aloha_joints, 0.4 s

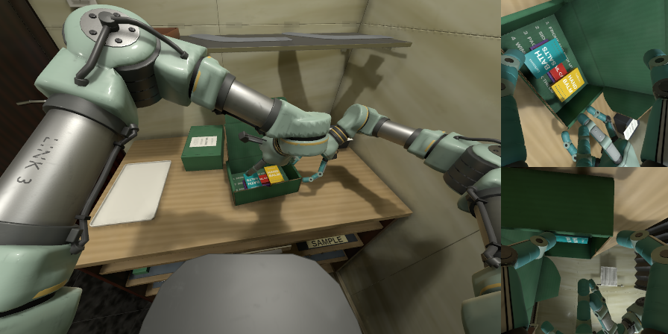R joints 89 43 -94 74 -70 88 7, 543 -163 108, -17 71 -69, -95 6 30, 83, tips 0 -47 146, 44 26 146, -45 24 146. L joints 118 -3 -109 104 -137 105 96, 517 -50 189, 66 18 -73, 67 30 68, 142, tips 0 82 147, 71 -41 146, -72 -43 146. Torso joints 258. Base. Head 0 43. Camera 106 -2 518, 73 0 -68, 0 -100 0
[2.066, -0.057, -1.897, 1.824, -2.400, 1.825, 1.682, 1.00, 0.000, 0.082, 0.147, 0.071, -0.041, 0.146, -0.072, -0.043, 0.146, 1.548, 0.756, -1.633, 1.298, -1.215, 1.536, 0.128, 0.59, 0.000, -0.047, 0.146, 0.044, 0.026, 0.146, -0.045, 0.024, 0.146, 0.258, 0.000, 0.000, 0.000, 0.001, 0.751]

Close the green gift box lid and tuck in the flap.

[2.174, -0.116, -2.058, 1.884, -2.588, 1.857, 1.723, 1.00, 0.000, 0.083, 0.147, 0.071, -0.041, 0.146, -0.069, -0.041, 0.147, 1.536, 0.740, -1.648, 1.274, -1.217, 1.559, 0.123, 0.64, 0.000, -0.058, 0.147, 0.044, 0.026, 0.146, -0.044, 0.025, 0.146, 0.257, 0.000, 0.000, 0.000, 0.001, 0.751]
